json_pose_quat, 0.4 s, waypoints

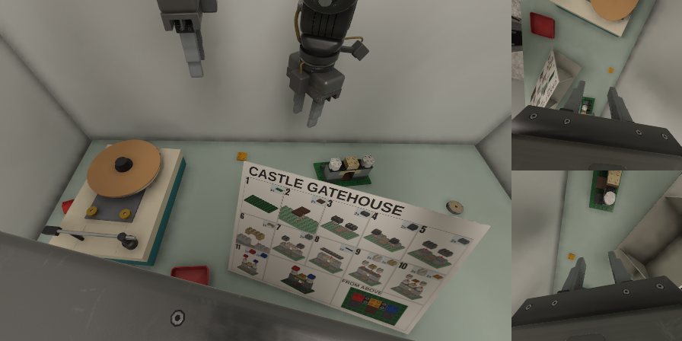R 540 0 264, 0 0 -100, -73 -68 0, 42. L 470 200 404, 0 0 -100, 95 30 0, 42. Base. Camera 121 15 626, 55 13 -82, 23 -97 0
{"right": {"position": [0.540, 0.000, 0.264], "rotation": [0.001, 0.918, -0.397, -0.002], "gripper": 0.042}, "left": {"position": [0.470, 0.200, 0.404], "rotation": [0.003, -0.591, -0.807, 0.000], "gripper": 0.042}, "base": [0.000, 0.000, 0.000]}

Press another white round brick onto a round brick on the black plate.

{"right": {"position": [0.540, 0.002, 0.264], "rotation": [0.001, 0.918, -0.397, -0.001]}, "left": {"position": [0.469, 0.202, 0.404], "rotation": [0.002, -0.591, -0.807, 0.000]}, "base": [-0.009, -0.001, 0.216]}
